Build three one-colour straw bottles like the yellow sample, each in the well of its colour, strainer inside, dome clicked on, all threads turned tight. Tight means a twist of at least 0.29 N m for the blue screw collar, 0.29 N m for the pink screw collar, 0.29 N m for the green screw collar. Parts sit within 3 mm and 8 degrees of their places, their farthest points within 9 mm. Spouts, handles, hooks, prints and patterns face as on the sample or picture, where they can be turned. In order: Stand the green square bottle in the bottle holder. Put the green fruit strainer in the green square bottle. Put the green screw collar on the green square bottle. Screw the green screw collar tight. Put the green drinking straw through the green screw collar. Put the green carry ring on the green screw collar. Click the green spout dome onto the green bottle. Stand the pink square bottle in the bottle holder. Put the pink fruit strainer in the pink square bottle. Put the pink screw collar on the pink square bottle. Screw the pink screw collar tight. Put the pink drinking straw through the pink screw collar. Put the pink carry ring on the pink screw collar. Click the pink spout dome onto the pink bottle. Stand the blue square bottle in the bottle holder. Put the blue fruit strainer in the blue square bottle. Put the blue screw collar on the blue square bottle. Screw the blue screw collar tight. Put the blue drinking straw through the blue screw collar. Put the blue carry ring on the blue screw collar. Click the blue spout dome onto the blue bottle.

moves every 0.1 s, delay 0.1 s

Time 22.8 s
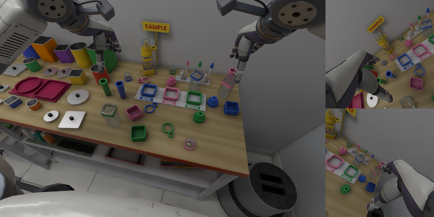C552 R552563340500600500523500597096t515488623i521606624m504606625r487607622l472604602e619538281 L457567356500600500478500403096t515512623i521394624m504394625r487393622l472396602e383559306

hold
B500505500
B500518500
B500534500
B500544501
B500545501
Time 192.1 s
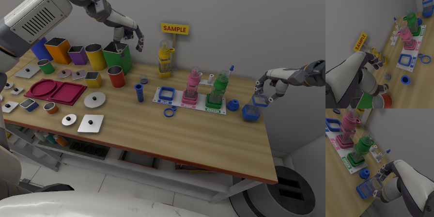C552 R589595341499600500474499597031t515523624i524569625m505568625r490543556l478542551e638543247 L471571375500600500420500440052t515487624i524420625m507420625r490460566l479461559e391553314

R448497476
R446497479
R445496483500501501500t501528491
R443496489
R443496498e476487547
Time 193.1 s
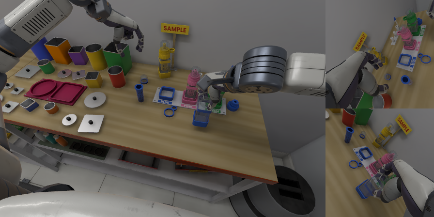C552 R534591333499600500477500597031t514523624i524569625m505568625r490543556l478542551e618534280 L471571375500600500420500440052t515487624i524420625m507420625r490460566l479461559e391553314

R461496542501501501500e458496533
R466495546
R470496548
R473498551501501500500
R476502553
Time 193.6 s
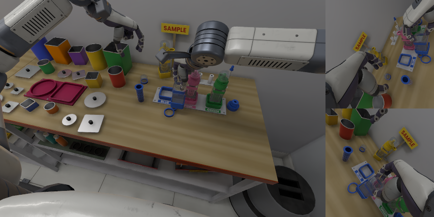C552 R514589355499600500478500598031t514523624i524569625m505568625r490543556l478542551e597533297 L471571375500600501420500440052t515487624i524420625m507420625r490460566l479461559e391553314

R481506547e463507517
R488511537
R494511523
R499507510
hold
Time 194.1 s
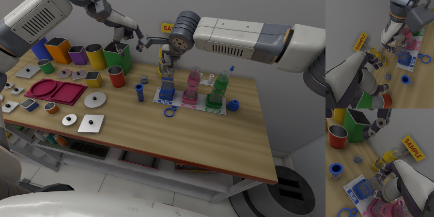C552 R505593375499600500479500598031t514523624i524569625m505568625r490543556l478542551e580537305 L471571375500600500420500440052t515487624i524420625m507420625r490460566l479461559e391553314

R501500500
hold
hold
hold
R501503500
R500507501499500500500
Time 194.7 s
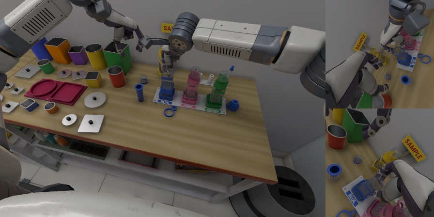C552 R505593376499600501479499598031t514523624i524569625m505568625r490543556l478542551e580538305 L471571375500600500420500440052t515487624i524420625m507420625r490460566l479461559e391553314

R500510501
R500511500
R500511500
R500511500
R500509500
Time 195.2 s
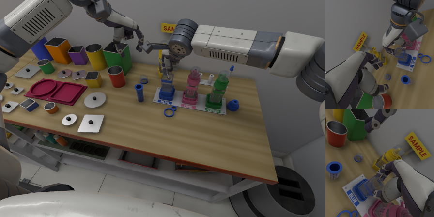C552 R505598376499600500479500598031t514523624i524569625m505568625r490543556l478542551e580541306 L471571375500600500420500440052t515487624i524420625m507420625r490460566l479461559e391553314

R500507500
R500504500
hold
hold
hold
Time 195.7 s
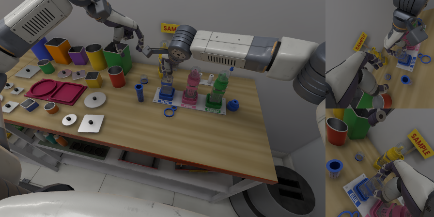C552 R505601376499600500479500598031t514523624i524569625m505568625r490543556l478542551e580542306 L471571375500600501420500440052t515487624i524420625m507420625r490460566l479461559e391553314

R500500500t502521494i499489497m500489496 L501512497
R500498500t500507499i500496499m500496499 L503524494
R500497500t500499500i500501500m500501500 L504537491501500499500
R500494500t500497500i500504500m500503500 L505544489502500498500
R501484500500502500500t500496500i499505500m500505500 L505548487501500498500
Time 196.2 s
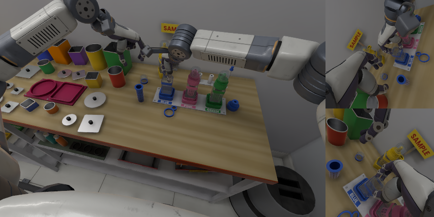C552 R505600376499600500479500598035t514520624i524570625m505570626r490543556l478542551e580542306 L472582372501600502420502440052t515487624i524420625m507420625r490460566l479461559e389557312

R505471500500504500500t501485500i499516500m500518500r500500503l500499501 L504547488501500498500e490513488
R517462499500507500500i500515500m501517500r500499503l500498505e508476494 L503540491501500498500e492509490
R530459498500511499500t501490500r500498507l500499504 L502531494
R542462498500513499500m501503500r500499503l500499503 L502517497501500499500
R549469498500513500500r500500502l500500502
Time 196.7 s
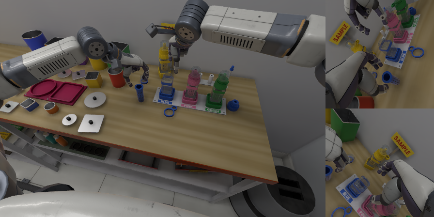C552 R513584376499600500491500600067t515506625i524587625m506588626r490541561l478540555e583534303 L474602368504600503420505440052t515487624i524420625m507420625r490460566l479461559e385563307

R552475498500513500500t500501500r500500502e529485483
R553477498499513500500t500501500l501500502e528486482
R553480498499513499500r500500502e526489482
R553484498500513499500r500500502l500500502e525492482
R545493498500511499500l500500502
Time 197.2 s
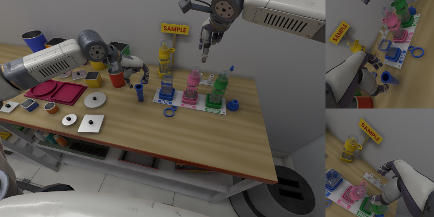C552 R540572375500600500514500599067t515506624i524587625m506588626r490541564l479540558e598526295 L474602368504600504420506440052t515487624i524420625m507420625r490460566l479461559e384564306

R532501499499508500500r500500502
R517504500499504500500r500499501
hold
hold
hold
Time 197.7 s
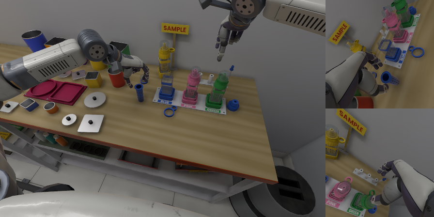C552 R551571374500600500524500597067t515506624i524587625m506588626r490540566l478540560e604526290 L474602368504600504420505440052t515487624i524420625m507420625r490460566l479461559e384564306

hold
L500511500t500495500i500505500m500505500
L500520501499500500500
L499521501t500495500i500505500m500505500
L499515500t500496500i500505500m500505500
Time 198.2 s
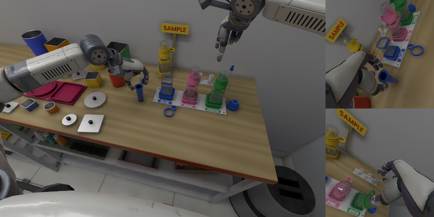C552 R551571374500600500524500597067t515506624i524587625m506588626r490540566l478540560e604526290 L474607368504600503420505440043t515483624i524424625m507425625r490460566l479461559e385565306

L500507500t500496500i500505500m500505500
Lt500496500i500505500m500505500
L500500500t500496500i500505500m500505500
Lt500496500i500505500m500505500
Lt500496500i500506500m500505500
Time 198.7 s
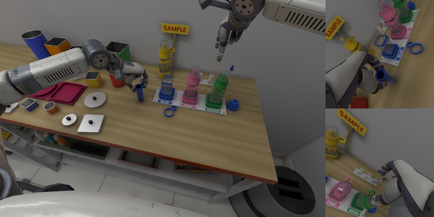C552 R551571374500600500524500597067t515506624i524587625m506588626r490540566l478540560e604526290 L474610368504600503420505440031t515477624i524432626m507432625r490460566l479461559e385566306

Lt500501500i500506500m500505500
Lt500497499i499501499m500501499
Lt501491498i499502499m500502499r500500499l500499499
Lt501485497i499503498m500503498r500500497l500500497
L500493500t501488498l501500497
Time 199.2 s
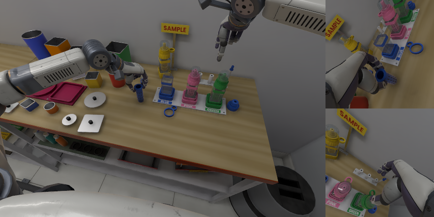C552 R551571374500600500524500597067t515506624i524587625m506588626r490540566l478540560e604526290 L474610368504600503420505440026t515476624i524434625m507434625r490460565l479461559e385566306

L500482500i499506499m499505498r500500497l501500497
L502468500m499506498r500500497
L504458500l500500498
L507452502r500500497l500500498
L511451503e511483514
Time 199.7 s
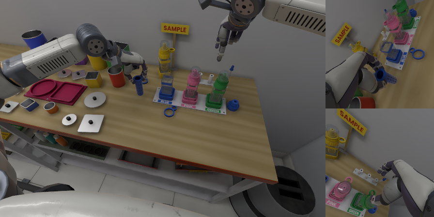C552 R551571374500600500524500597067t515506624i524587625m506588626r490540566l478540560e604526290 L475596368504600503420505440025t515475624i523435625m506435625r490460561l479461555e385563307

L518453504m500505499r500499497l500499498
L524457506
L532463508
L538471509t500490498r499499499l500499499
L544480510
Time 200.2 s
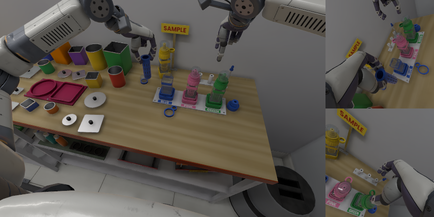C552 R551571374500600500524500597067t515506624i524587625m506588626r490540566l478540560e604526290 L486575371504600503420505440025t515475624i523435625m506435625r490459557l479460552e395556317

L546490511
L539502510r500499499l500499499
L526514506
L513516503501500500500
L503510501e500500500
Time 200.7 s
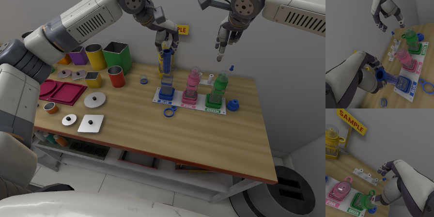C552 R551572374500600500524500597067t515506624i524587625m506588626r490540566l478540560e604526290 L504574375503600503420504440025t515475624i523435625m506435625r490458556l478458551e412554327

Le498498499
hold
L501500500
hold
R500500500 L500503500503500500500
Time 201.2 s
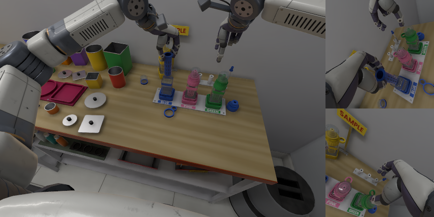C552 R551572374500600500524500597067t515506624i524587625m506588626r490540566l478540560e604526291 L505577376504600503420505440025t515475624i523435625m506435625r490458556l478458551e412555328

L500505499505500500500
L500506498504500500500
L500505499
L500507500
L500509501
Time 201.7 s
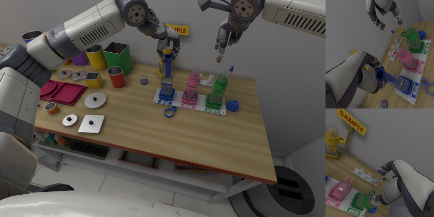C552 R551572374500600500524500597067t515506624i524587625m506588626r490540566l478540560e604526290 L505579376504600508420508440025t515475624i523435625m506435625r490458556l478458551e411557327

L500507500
hold
hold
hold
L500516501
L500532501
